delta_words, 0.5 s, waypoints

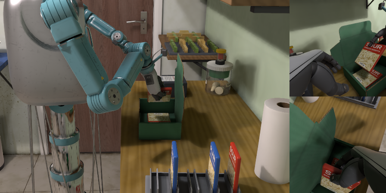R 83 528 1401, 43 56 71, 1 79 -62, 10, tips 14 32 124, 21 56 125, 4 58 125. L -3 520 1636, 11 82 -55, -97 21 11, 44, tips 15 -17 125, 21 -76 125, 4 -76 125. Base. Camera 702, 0 37 93, 100 -1 0

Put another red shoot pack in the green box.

R right 2 down 71 away 32 tipaway 0 close 10t503516495i499491497m500493497 L right 0t500500500i500500500m500500500 B500500500
